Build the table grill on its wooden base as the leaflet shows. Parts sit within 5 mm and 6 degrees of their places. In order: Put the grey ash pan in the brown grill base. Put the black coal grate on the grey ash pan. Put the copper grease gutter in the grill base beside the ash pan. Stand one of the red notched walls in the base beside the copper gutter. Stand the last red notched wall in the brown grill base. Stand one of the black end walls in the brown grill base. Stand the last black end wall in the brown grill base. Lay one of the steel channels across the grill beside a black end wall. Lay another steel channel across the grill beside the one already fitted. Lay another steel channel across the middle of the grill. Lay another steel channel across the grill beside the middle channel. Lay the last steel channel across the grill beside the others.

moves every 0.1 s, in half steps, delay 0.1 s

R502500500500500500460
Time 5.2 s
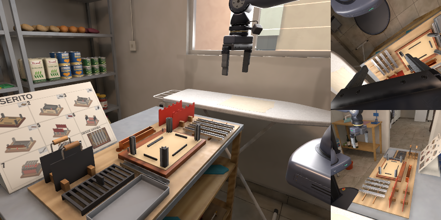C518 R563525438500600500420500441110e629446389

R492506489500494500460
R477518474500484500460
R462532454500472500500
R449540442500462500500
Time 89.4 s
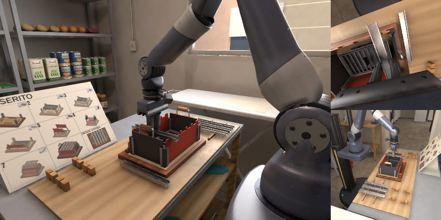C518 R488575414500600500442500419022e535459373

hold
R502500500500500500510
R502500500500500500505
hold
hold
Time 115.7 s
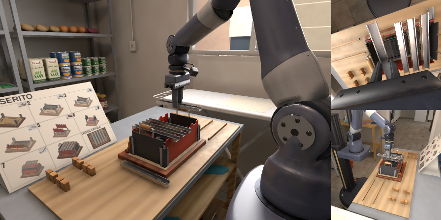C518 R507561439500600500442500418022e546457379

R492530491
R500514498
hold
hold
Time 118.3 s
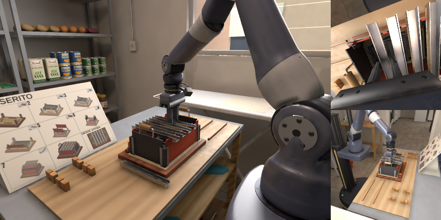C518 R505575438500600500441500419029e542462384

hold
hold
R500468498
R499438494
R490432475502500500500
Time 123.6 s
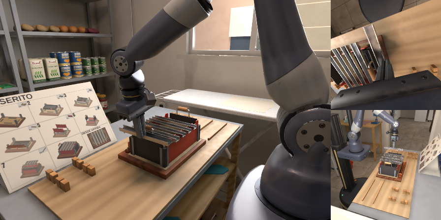C518 R480562393508599512443515419002e537453357

R531436547498500502500
R537456563496500503500
R546474575494500503500
R546498579495500505500
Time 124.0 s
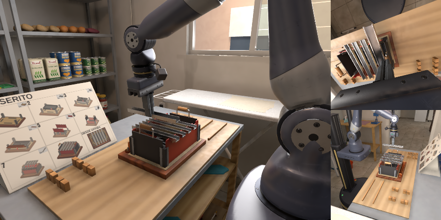C518 R488552406506599509443511419002e545451359

R549518581495500505500
R549528583494500503500
R547530581494500503500
R549532581495500505500
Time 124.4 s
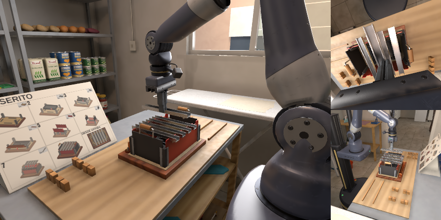C518 R498557424503600504442505418002e545453369

R548532579495500505500
R543528574497500505500
R540526564496500503500
R528516546498500502500
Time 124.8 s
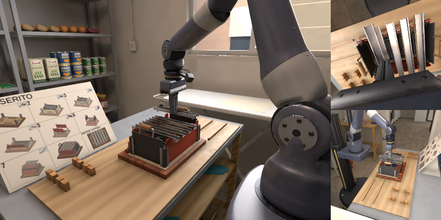C518 R508564440499600500442500418002e546458381

R517508527
R510502512
hold
hold
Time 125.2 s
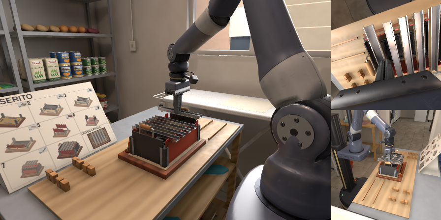C518 R510566444499600500442499418002e546459383

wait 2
R500510498500502500500
R497520496500502498500
R497524496
R500520498
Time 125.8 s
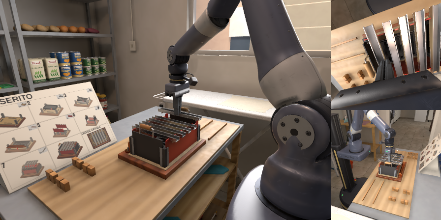C518 R509569444500600500442500419002e545461385

R502516500
R502514500
R500512498
R500508498
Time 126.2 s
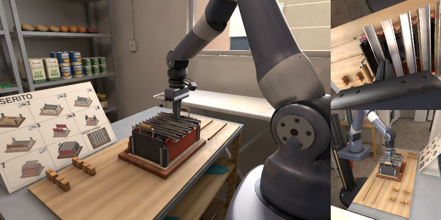C518 R509573444500600500442500419002e544462387

hold
hold
R502502500500500500511
hold
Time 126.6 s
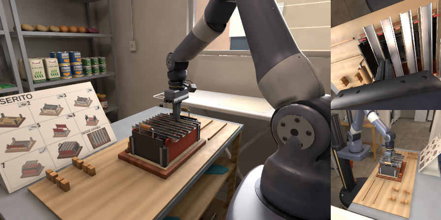C518 R509573444500600500442500419002e544462387

hold
hold
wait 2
R502480498
R502458498
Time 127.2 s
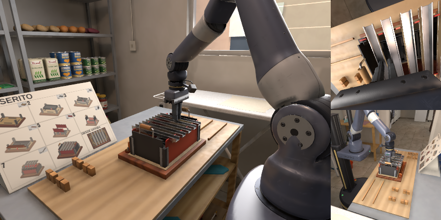C518 R509573444500600500442500419013e544462386

R502440500
R502440500
R502460500
hold
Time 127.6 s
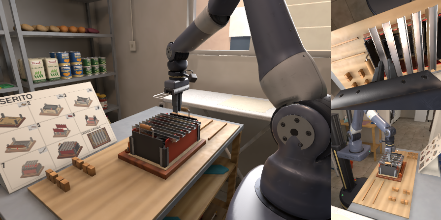C518 R509561444499600500442500419013e547458381

hold
hold
hold
hold
R514486475500500500540
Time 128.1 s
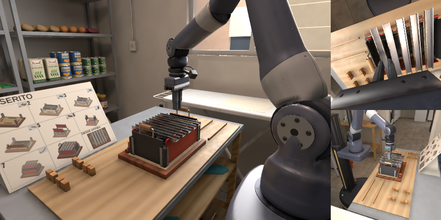C518 R509561444500600500442500419013e547458382

R528474452500500500540
R536466439500500500540
R539464434500500500540
R539464432500500500540
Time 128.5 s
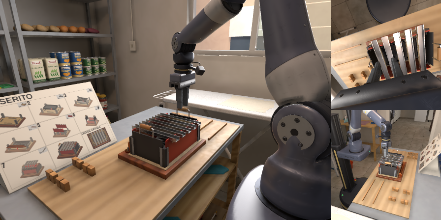C518 R516555432499600500442500419041e554452370

R539466434500500500540
R536468439500500500540
R532470448498500500540
R522478462498500500540
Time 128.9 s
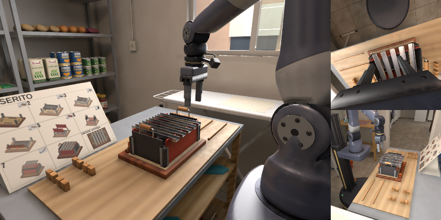C518 R524548419499600501442500419077e562447355

R514488477500500498534
R507496491500500498500
R504498497
hold
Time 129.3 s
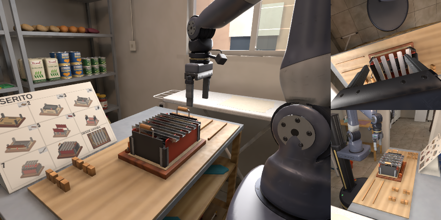C518 R526546416500600500442500419110e564446352

hold
hold
R500500500
hold
R498500500
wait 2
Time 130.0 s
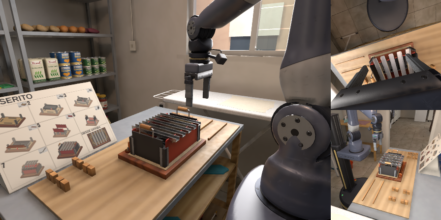C518 R526546416500600500442500419110e564446352

hold
hold
hold
hold
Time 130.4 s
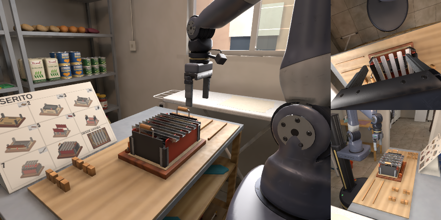C518 R526546416500600500442500419110e564446352

hold
hold
hold
hold
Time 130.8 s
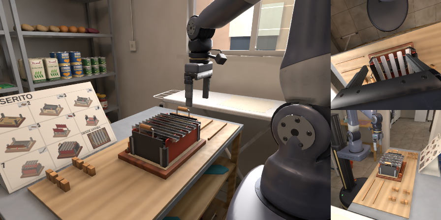C518 R526546416500600500442500419110e564446352

done
